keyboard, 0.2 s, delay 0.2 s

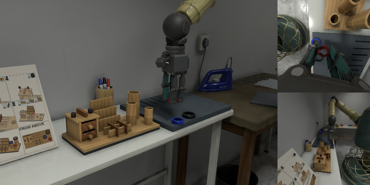R 122 273 901, 1 100 1, -47 -1 88, 32. Camera 377, 1 28 96, 100 -2 0

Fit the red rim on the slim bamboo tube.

> a37 r11 s19 x9
